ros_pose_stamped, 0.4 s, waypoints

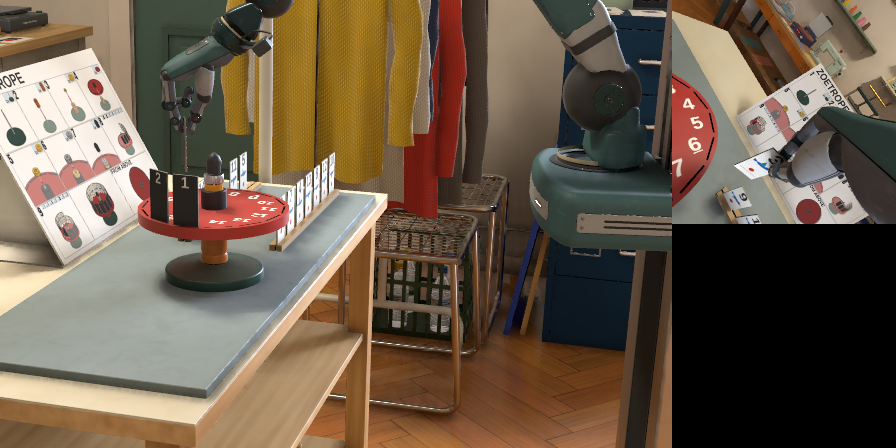R 685 38 200, 8 -8 -99, 99 16 6, 0, tips 15 41 125, 16 54 126, 6 44 69. Camera 363 1689 541, 5 -96 -28, -100 -6 2
pose: {position: {x: 0.6849, y: 0.0375, z: 0.1999}, orientation: {x: 0.648, y: 0.759, z: -0.007, w: 0.057}}
gripper: {position: 0.0000}
thumb: {thumb_x: 0.0152, thumb_y: 0.0407, thumb_z: 0.1246}
index: {index_x: 0.0162, index_y: 0.0544, index_z: 0.1257}
middle: {middle_x: 0.0065, middle_y: 0.0438, middle_z: 0.0686}

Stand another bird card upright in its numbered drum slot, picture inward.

pose: {position: {x: 0.7085, y: 0.1846, z: 0.1925}, orientation: {x: 0.584, y: 0.810, z: 0.017, w: 0.047}}
thumb: {thumb_x: 0.0152, thumb_y: 0.0446, thumb_z: 0.1230}
index: {index_x: 0.0170, index_y: 0.0497, index_z: 0.1238}
middle: {middle_x: 0.0064, middle_y: 0.0438, middle_z: 0.0689}
